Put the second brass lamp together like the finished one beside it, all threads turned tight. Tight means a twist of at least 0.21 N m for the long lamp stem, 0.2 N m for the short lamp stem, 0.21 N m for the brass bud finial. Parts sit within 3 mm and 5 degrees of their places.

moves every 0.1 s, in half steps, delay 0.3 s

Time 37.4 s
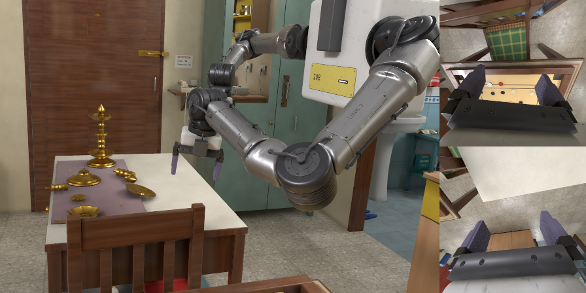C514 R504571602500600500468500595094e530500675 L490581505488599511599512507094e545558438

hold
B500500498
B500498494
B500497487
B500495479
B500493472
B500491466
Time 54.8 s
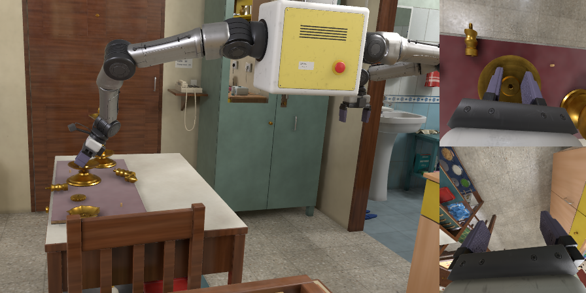C514 R644571689500600500597500525094e715500657 L374620641444582486476500597036e422519600

hold
hold
hold
L498502500500500500514
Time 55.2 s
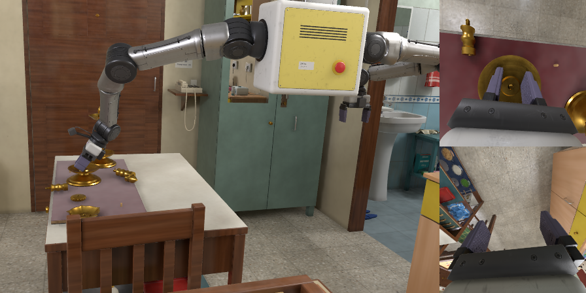C514 R644571689500600500597500525094e715500657 L374624641444582486476500597036e422521602

hold
hold
hold
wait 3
L502502500
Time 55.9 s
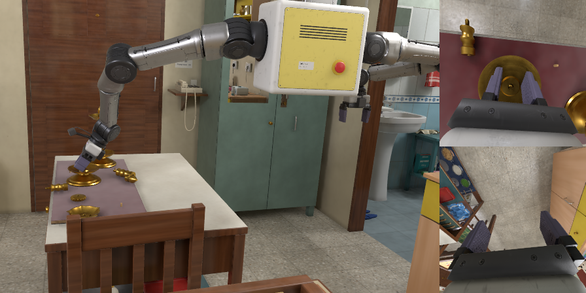C514 R644571689500600500597500525094e715500657 L373624641444582487476500597042e422522602

L502498500
L502490500
L500480500
L498472500
L498470500
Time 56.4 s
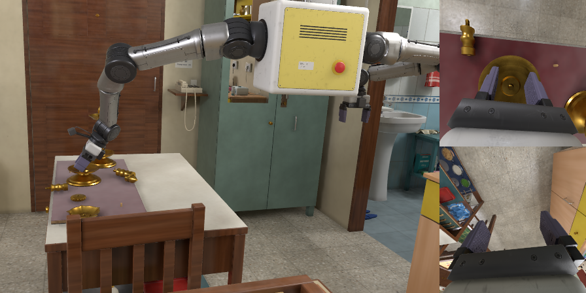C514 R644571689500600500597500525094e715500658 L374623641444582486476500597050e422521602

L500474500
L500484500
L500492500
hold
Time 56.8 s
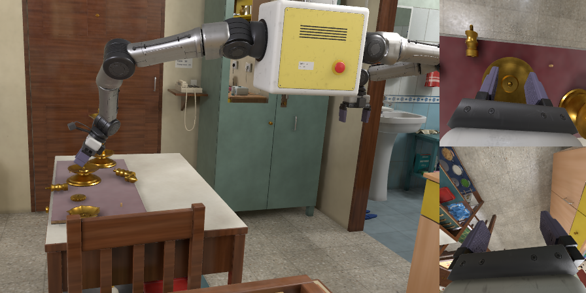C514 R644571689500600500597500525094e715500658 L374618641444582487476500597050e421518599

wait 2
L500500502
L502500506502496502500
L504500514508488502500
L507500524512480502500
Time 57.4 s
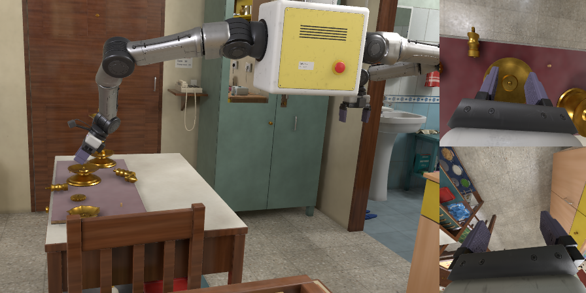C514 R644571689500600500597500525094e715500657 L374616641444582486476500597050e421517598

L509498532516470500500
L513498540522462499500e504518516
L517500546526454499500e508526514
L523502545528444497500e510530516
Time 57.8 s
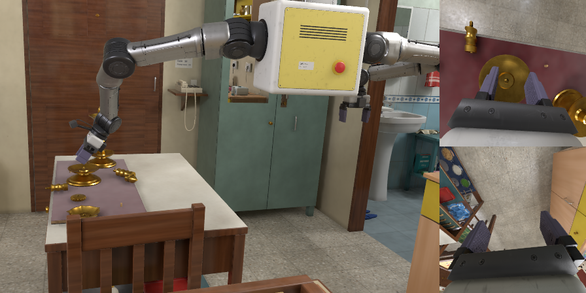C514 R644571689500600500597500525094e715500657 L374616643445582486469495595050e421518599

L529504547530436495500e511532522
L535506547530430495500e513536522
L539508543530426493500e514540520
L543510537528420489500e516542518
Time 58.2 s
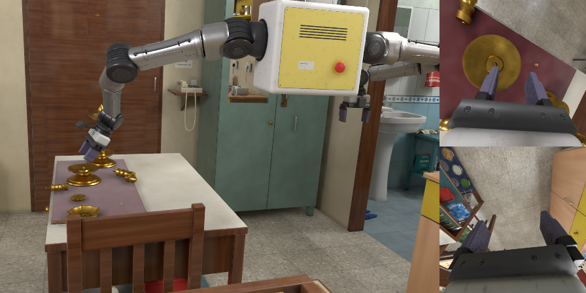C514 R644571689500600500597500525094e715500658 L378616652450585484441480578050e423522603

L547512531524418485500e518540516
L551514525522416483500e518544514
L552514517518414484500e522546503
L552516509512416482500e522546503
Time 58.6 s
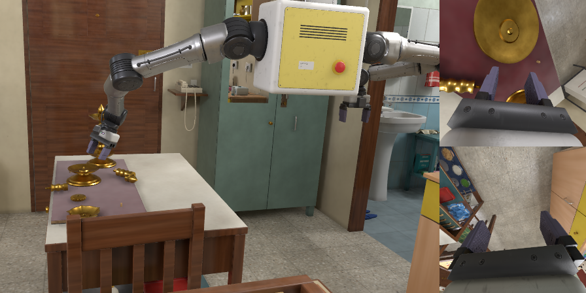C514 R644571689500600500597500525094e715500658 L385618661465591480410472533050e425530607

L550514503508420480500e520540502
L546512501503424478500e520538500
L542512497501432478500e520536496
L538512493500440480500e518532496
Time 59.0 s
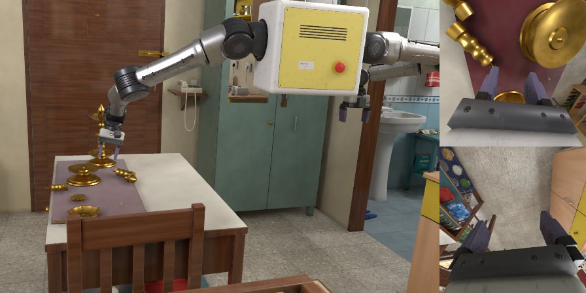C514 R644571689500600500597500525094e715500658 L396620665490597477406483472050e430539608

L532508491498448482500e516526494
L526506491496456484500e514522496
L520504494496468488500e510516496
L514504496496480492500e506510498
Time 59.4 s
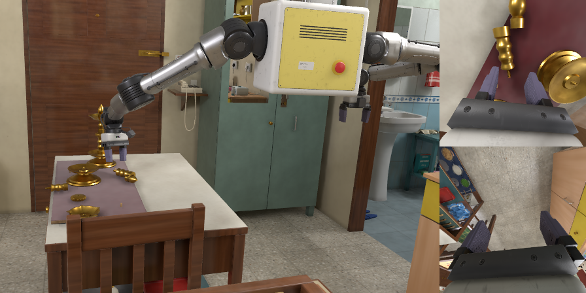C514 R644571689500600500597500525094e715500658 L405623664515597480429496430050e434546608

L506502498498490496500e504506498
L502500500500496498500
hold
hold
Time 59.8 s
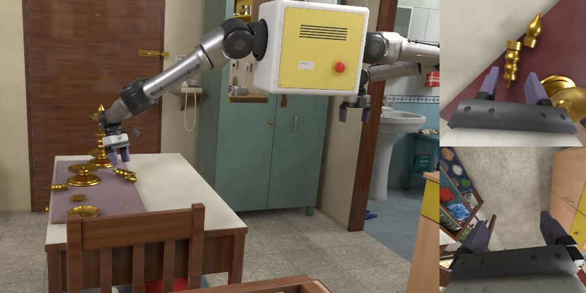C514 R644571689500600500597500525094e715500658 L409624663528594482448500415050e436550607

L500500500500500500497
hold
hold
hold
hold
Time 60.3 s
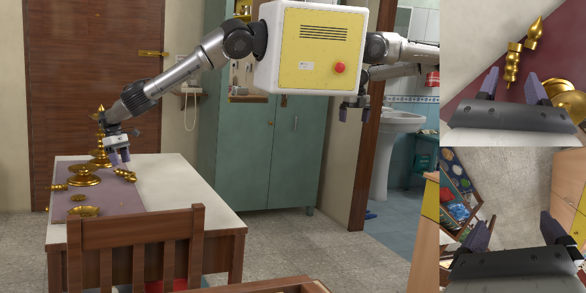C514 R644571689500600500597500525094e715500657 L409624663530594483450500413050e436550607

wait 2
L500508498
L502518498
L506532498
L508540498
L506540498
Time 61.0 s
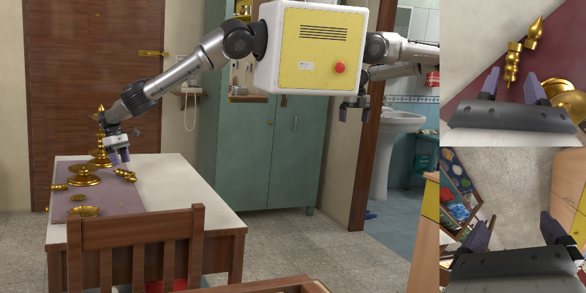C514 R644571689500600500597500525094e715500657 L409624663530594483450500413047e436550607

L504534498
L502524498
L502516498
hold
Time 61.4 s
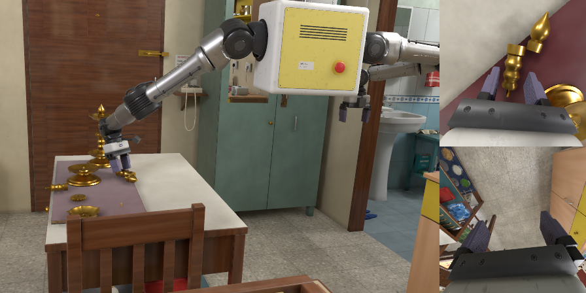C514 R644571689500600500597500525094e715500658 L411632662530594483450500414047e439553609

hold
hold
L500500500500500500460
L500500500500500500460
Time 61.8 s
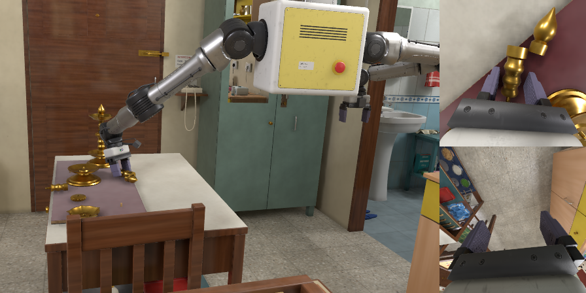C514 R644571689500600500597500525094e715500657 L411635662530594483450500414047e440555611

L500500500500500500460
L500500500500500500460
L500500500500500500466
hold
L498496498
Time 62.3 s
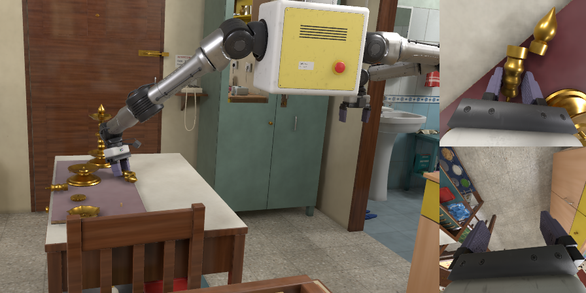C514 R644571689500600500597500525094e715500657 L411635662530594483450500414033e440555611

L500486498
L500468498
L498450502
L496444502
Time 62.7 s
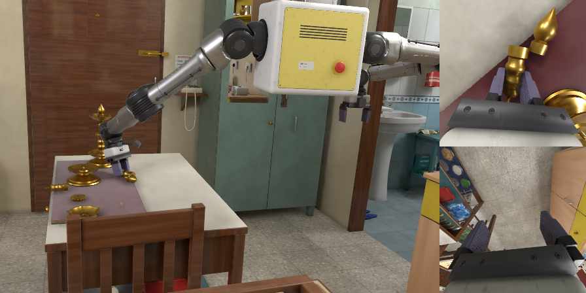C514 R644571689500600500597500525094e715500657 L411635662530594483450500414030e440555611

L498456502
L500472502
L500488502
hold
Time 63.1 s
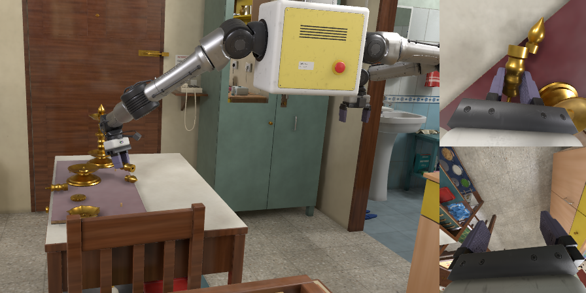C514 R644571689500600500597500525094e715500657 L411626662529594483450500414030e437552606

hold
hold
L494490498494496508500
L488482494490492516500
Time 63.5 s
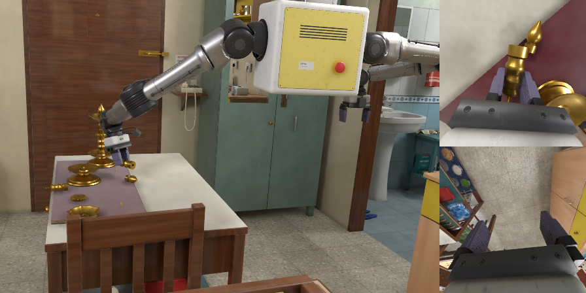C514 R644571689500600500597500525094e715500657 L411624662530594483450500414030e436550605

L478470489485484530500
L468462481481476544500
L457454475477470559500
L447448469478466567500
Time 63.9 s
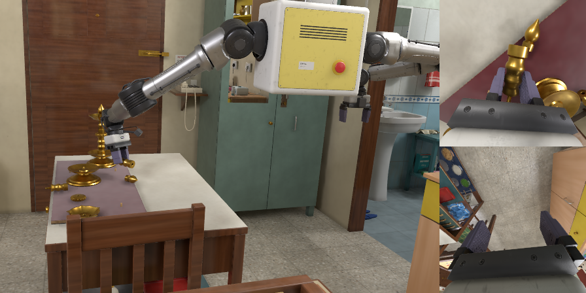C514 R644571689500600500597500525094e715500657 L410622661523595480453493412030e435549604

L439446465482464572500
L435450462488464576500
L435458462494466578500
L437464461498470580500
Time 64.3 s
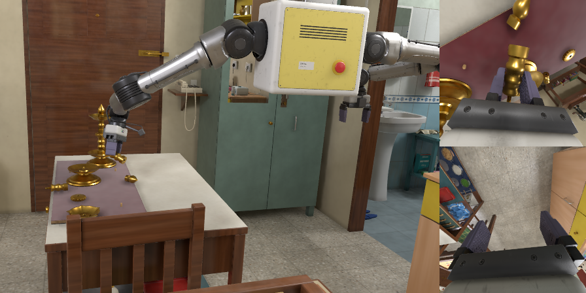C514 R644571689500600500597500525094e715500657 L400613656488593466483465408030e432544599

L439470463504474582500
L443478465508478582500e502504494
L451492473512484576500e508514502
L459504479514488568500
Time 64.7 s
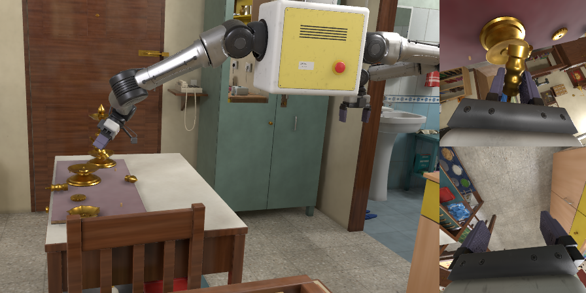C514 R644571689500600500597500525094e715500657 L387605648449574456525464410030e430540595

L474514485511492554500
L484518490509496538500
L492516496504498520500
L496512498
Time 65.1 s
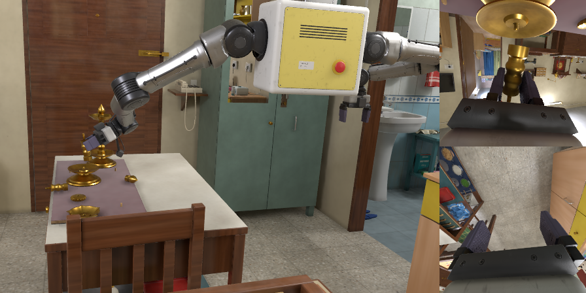C514 R644571689500600500597500525094e715500657 L378604642423544454547491412030e431543595

L498506500500500502500
hold
L500500500
hold
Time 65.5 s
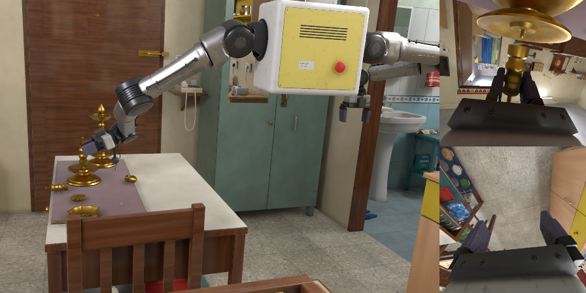C514 R644571689500600500597500525094e715500657 L376607641419535454549499413030e434547596

hold
L500500500
L500504500500500502500
L502508500
L504510500
L502510500
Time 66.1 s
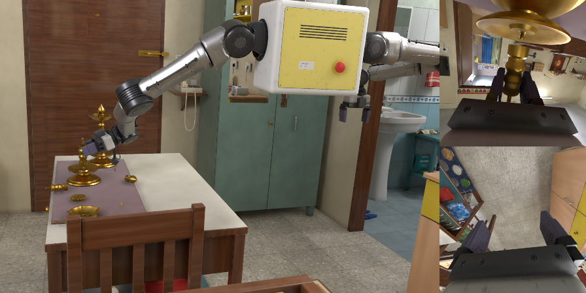C514 R644571689500600500597500525094e715500657 L376608641418535454549500413030e434548597

L500510500
L500510500
L500508502
hold
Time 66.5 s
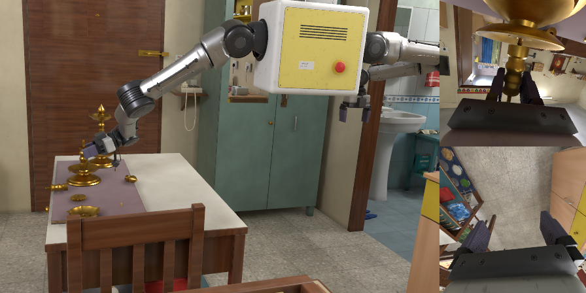C514 R644571689500600500597500525094e715500657 L377610641418534454549500413030e435549597

L500502500500500502500
hold
hold
L500504500500500500514
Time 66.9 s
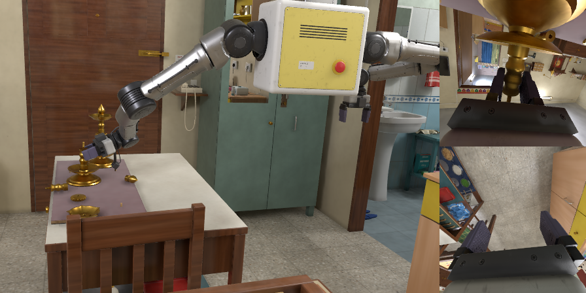C514 R644571689500600500597500525094e715500658 L377611641418534454549500413030e436550598

hold
hold
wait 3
L498500500502498498500
L498502500510492484500
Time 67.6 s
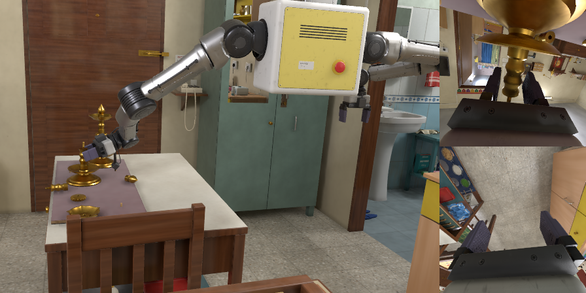C514 R644571689500600500597500525094e715500657 L377612641418534454549500413044e436551598

L498502498521486467500
L498502496529480457500
L500504498533474453500
L502506500535472453500e486478488
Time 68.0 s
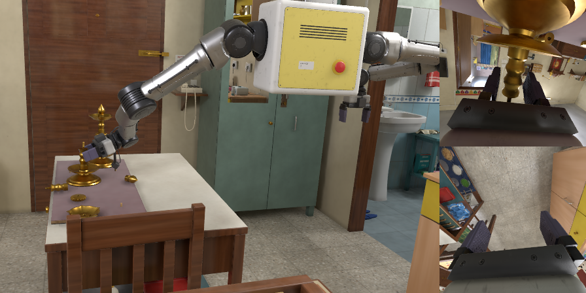C514 R644571689500600500597500525094e715500657 L377612641421539453551500414044e436550598

L502504500539472455500
L500502498541472457500
L502502500543472459500
L504502502541472463500
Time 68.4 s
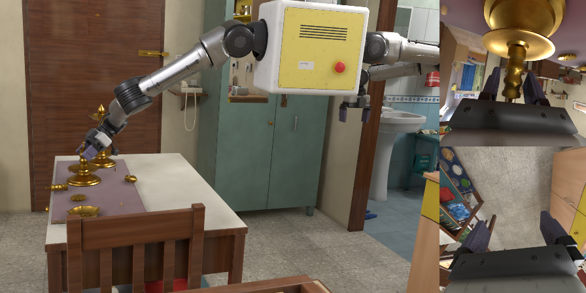C514 R644571689500600500597500525094e715500657 L377613641446570454565500424044e433546595

L504500502541470469500
L502498502539470473500
L500498502535470477500
L500498502530470483500
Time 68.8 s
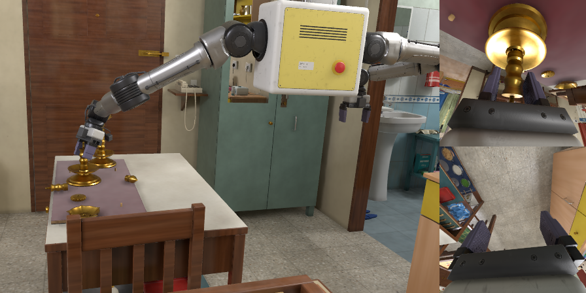C514 R644571689500600500597500525094e715500657 L377613641477593471579500438044e432543591

L502500502524470489482
L502500500514480494500
L502500500506492498500
hold
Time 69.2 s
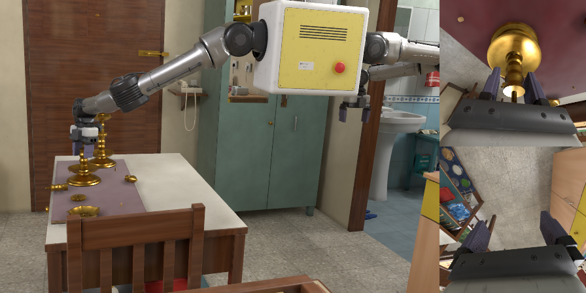C514 R644571689500600500597500525094e715500657 L377613641497600493590500457044e432544587

L500500500
hold
L496500500500500500500
L496500500500500500494
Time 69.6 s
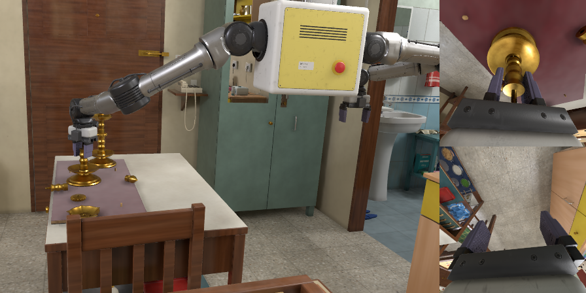C514 R644571689500600500597500525094e715500658 L378613641500600499594500465031e433544585

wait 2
L496500500500546500500
L496500500500594500500
L498500500500618500500
L498500500500620500500
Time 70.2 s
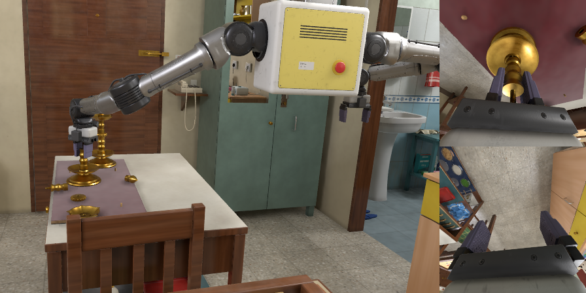C514 R644571689500600500597500525094e715500657 L378613641500600500594500465030e433544585

L498500500500620500500
L498500498500618500500
L498500498500618500500
L500500498500620500500e488480502
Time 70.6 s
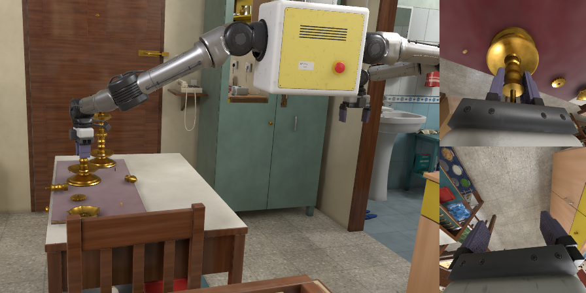C514 R644571689500600500597500525094e715500657 L378613642500600500547500412030e431542585

L500500498498620500500
L498500496498620500500
L498500496498618500500
L498500496498618500500
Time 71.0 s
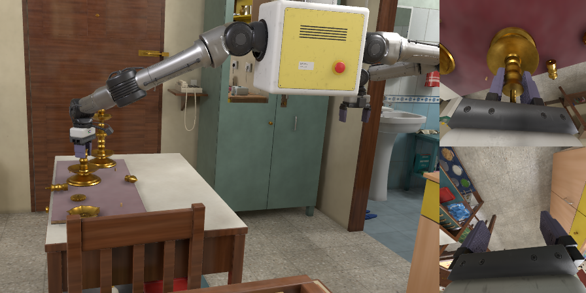C514 R644571689500600500597500525094e715500657 L378613642500600500467500406030e430538585

L498500496498620500500
L498500494498620500500
L496500494498618500500
L496500494498618500500
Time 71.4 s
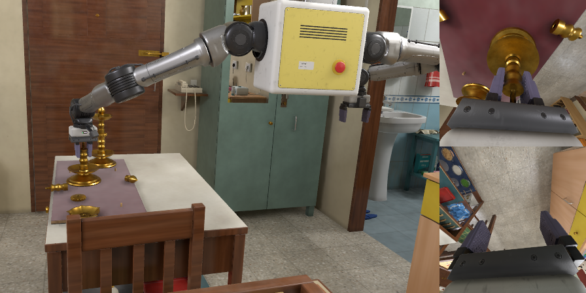C514 R644571689500600500597500525094e715500657 L378613642500600500408500461030e428536585

L496500494498620500500
L494500494498620500500
L494500494500618500500
L494500496500618500500
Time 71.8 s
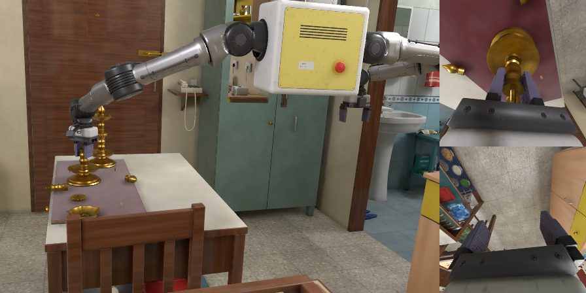C514 R644571689500600500597500525094e715500657 L378613642500600500410500543030e428534586

L494502496498620502500
L494500496500616502500
L492500496500596502500
L494500498500570502514
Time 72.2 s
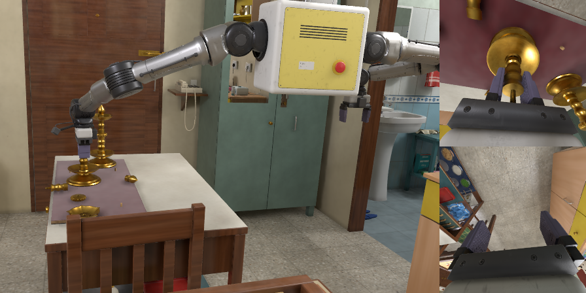C514 R644571689500600500597500525094e715500658 L379613642501600500471500596030e427533586

L494500498500540502500
hold
L494500498500504500500
hold
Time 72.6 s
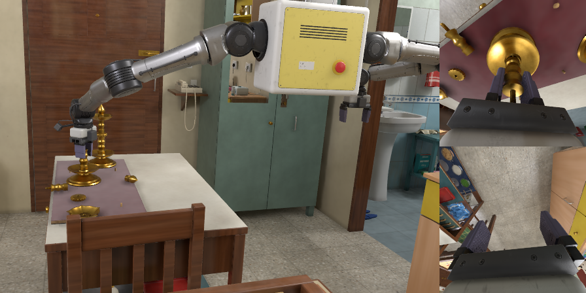C514 R644571689500600500597500525094e715500658 L378613642500600500538500593030e427532586

hold
hold
hold
hold
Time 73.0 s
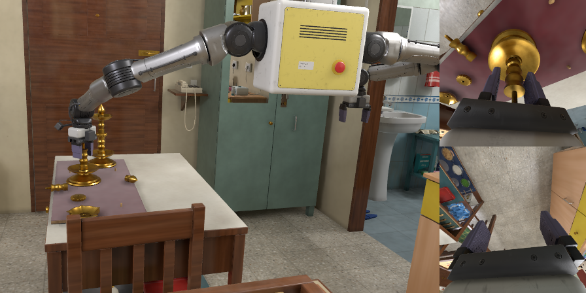C514 R644571689500600500597500525094e715500658 L377613641500600500545500589044e427532586

L500500500500454500500
L500500500500406500500
L500502500500382500500
L500500500500382500500
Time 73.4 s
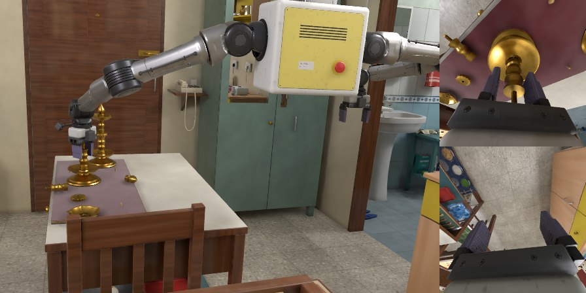C514 R644571689500600500597500525094e715500658 L378613641500600500543500590044e427532586

L500500500498382500500
L500500500498382500500
L500500500500380502500
L500500500500380502500e500500498
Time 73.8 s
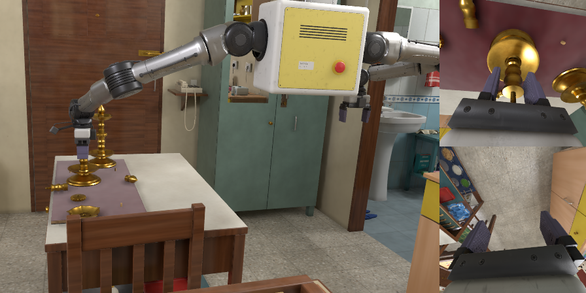C514 R644571689500600500597500525094e715500657 L378613641500600500464500593044e427533586

L500500500500382500500
L500500500500382500500
L500500500500382500500
L500500500500382500500
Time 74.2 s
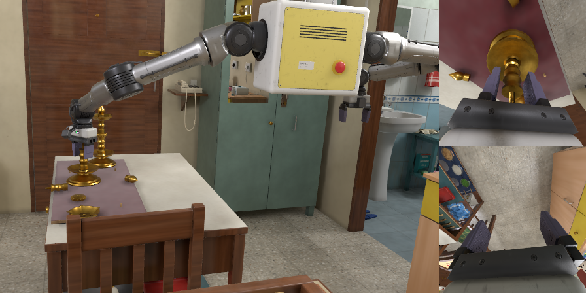C514 R644571689500600500597500525094e715500658 L378613641500600499407500536044e428534585

L500500500500380500500
L500500500500380502500
L500500500500382502500
L500500500500382500500
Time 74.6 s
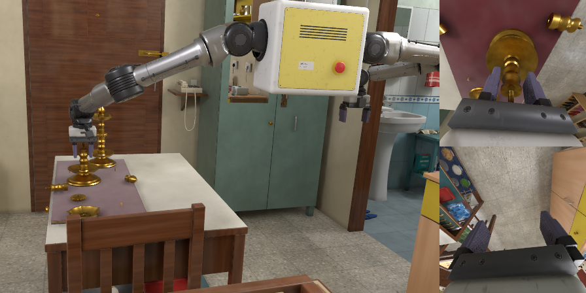C514 R644571689500600500597500525094e715500657 L378613641500600499411500455044e428536586

L500500500502382500500
L500500500500382500500
L500500500500382500500
L500502502500380500500e506510502
